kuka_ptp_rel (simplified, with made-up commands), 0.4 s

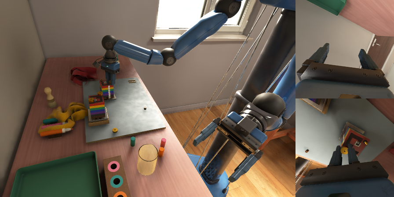R joints 12 37 71 0 -107 127, 626 -334 132, 0 0 -100, 65 -76 0, 22. L joints 17 -14 144 0 -57 8, 487 343 307, 91 28 -31, -33 93 -13, 94. Torso joints 843. Base. Camera 741 495 626, -32 -74 -59, -94 33 9

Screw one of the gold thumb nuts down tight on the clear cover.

R: PTP_REL {A1 0.18, A2 0.20, A3 -0.38, A4 0.16, A5 -0.15, A6 25.46}
R: GRIP(0.2)
L: PTP_REL {A1 -0.10, A2 -0.02, A3 0.05, A4 -0.13, A5 -0.01, A6 0.08}
